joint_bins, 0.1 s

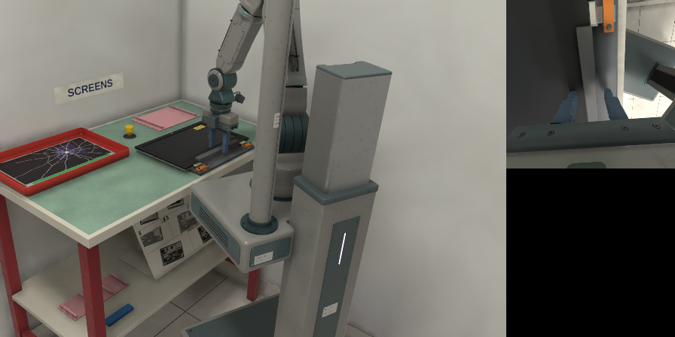R joints 16 16 22 141 -15 24 86, 373 26 38, 1 0 -100, -92 -40 -1, 44. Torso joints 459. Base. Camera -849 686 669, 75 -49 -45, -51 -86 8

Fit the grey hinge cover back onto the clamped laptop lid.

131 125 130 128 131 131 124 101 128 128 128 128
